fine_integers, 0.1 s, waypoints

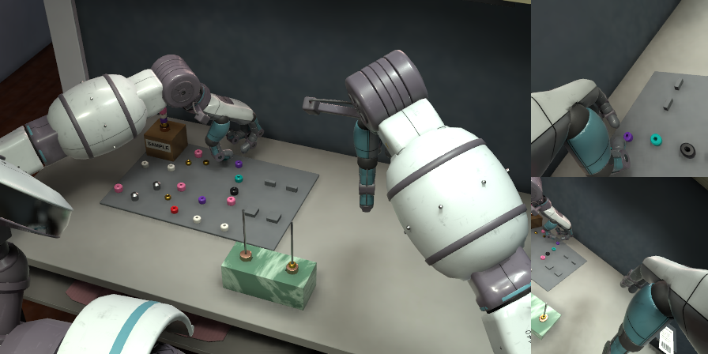R 590 -403 306, 0 0 -100, 100 0 0, 119, tips 21 -14 152, 30 130 154, 6 130 155. L 939 -55 33, 0 -1 -100, -77 64 -1, 8, tips 24 -38 133, 26 -78 135, 9 -54 92. Base. Camera -407 -519 1071, 76 22 -61, 26 -96 -3
59016,-40291,30563,22210,22207,-13,11900,2130,-1359,15191,2994,12959,15360,576,13026,15452,93885,-5531,3267,13277,-28462,170,756,2418,-3825,13303,2612,-7825,13541,876,-5416,9239,0,0,0

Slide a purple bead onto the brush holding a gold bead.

58995,-40292,30584,22212,22209,-2,11900,2124,-1353,15192,2996,12954,15362,572,13022,15453,93727,-5726,2681,13324,-28509,187,768,2427,-3855,13302,2589,-7794,13530,875,-5427,9161,9,-2,1
